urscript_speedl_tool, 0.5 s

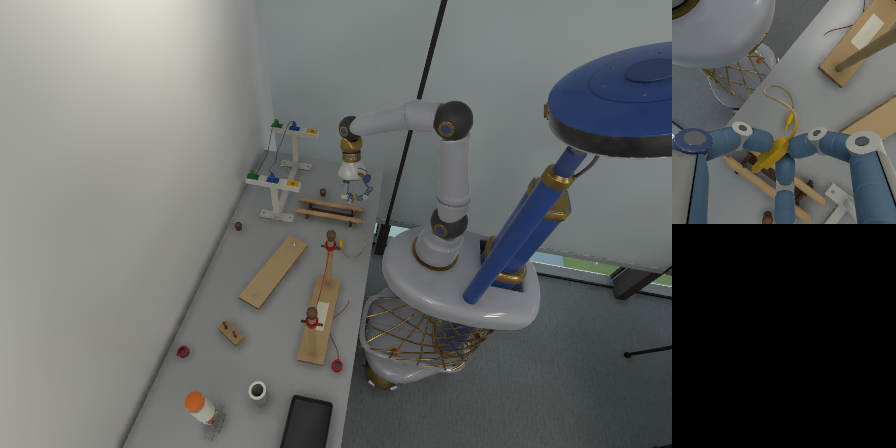R 108 938 846, 11 93 -35, -99 11 -1, 13, tips 0 -19 132, 9 7 130, -10 7 130. Base. Camera 1175, 4 78 62, 100 -5 0

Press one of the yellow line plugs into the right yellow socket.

speedl(in_tool([0.064, -0.004, -0.225, -0.21, 0.47, 0.17]), a=5)
rq_move(255)
set_thumb([0.000, 0.000, 0.000])
set_index([0.000, 0.000, 0.000])
set_middle([-0.002, 0.000, 0.001])
set_base([0.000, 0.000, 0.000])
